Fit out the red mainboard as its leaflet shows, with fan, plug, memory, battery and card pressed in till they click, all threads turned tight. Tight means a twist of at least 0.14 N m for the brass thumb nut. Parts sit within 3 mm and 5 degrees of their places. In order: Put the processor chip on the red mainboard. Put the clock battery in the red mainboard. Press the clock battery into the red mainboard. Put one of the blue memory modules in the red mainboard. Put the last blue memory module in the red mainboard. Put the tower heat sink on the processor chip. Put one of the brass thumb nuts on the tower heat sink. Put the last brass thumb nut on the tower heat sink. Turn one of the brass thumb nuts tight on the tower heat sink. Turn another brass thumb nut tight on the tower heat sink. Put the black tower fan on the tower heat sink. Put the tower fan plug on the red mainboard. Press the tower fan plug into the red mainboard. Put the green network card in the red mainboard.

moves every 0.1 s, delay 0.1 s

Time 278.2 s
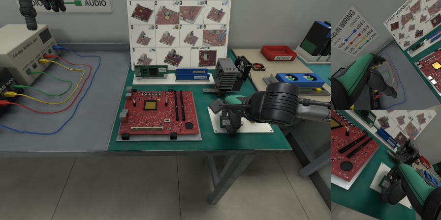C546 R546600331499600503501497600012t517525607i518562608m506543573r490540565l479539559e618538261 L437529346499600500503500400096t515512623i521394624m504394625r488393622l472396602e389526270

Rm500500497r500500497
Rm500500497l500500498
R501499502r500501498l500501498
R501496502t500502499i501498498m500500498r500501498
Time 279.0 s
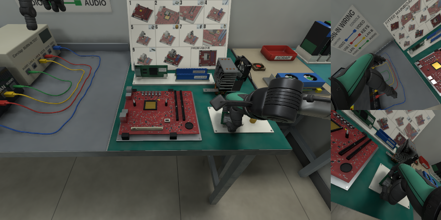C546 R546597331499600503501497600006t518530606i519558606m507544567r490541559l478540554e618537260 L437529346499600500503500400096t515512623i521394624m504394625r487393622l472396602e389526270

R494476501m500500497r500501498
R487479503r500501498l500501499
R474485507i501496498l500500499
R459491512e473494538
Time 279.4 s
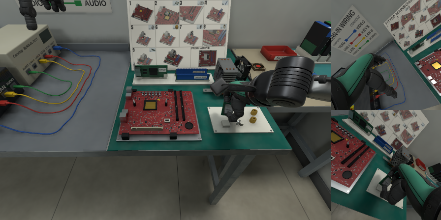C546 R543587332499600503501497600004t518531608i519556607m507545564r490542557l478542552e617534262 L437528346499600500503500400096t515512623i521394624m504394625r487393622l472396602e389526270

R448496515e463494545
R443498517e456496545
R442499517501499499500e452498541
R442499516e449499536
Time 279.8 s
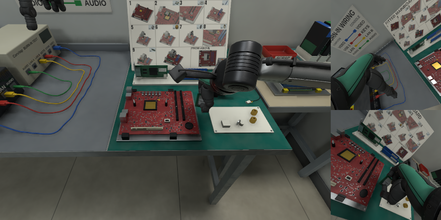C546 R523585338499600503501498600004t519532608i519556607m507545563r490543556l478542551e602532280 L437529346499600500503500400096t515512623i521394624m504394625r488393622l472396602e389526270

R442498516e448500530
R442498517e447500525
R450505515501499501500t499504495i500497499e453503518
R464516511e465508511
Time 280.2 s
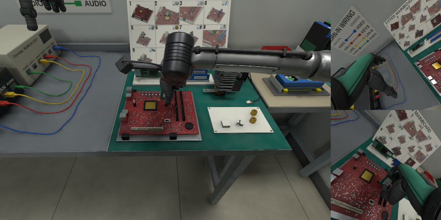C546 R498585345500600502500498600004t519532608i519556607m507545563r490543556l478542551e579532293 L437529346499600500503500400096t515512623i521394624m504394625r488393622l472396602e389526270

R480520507
R493519503501500500500
R500514501
hold
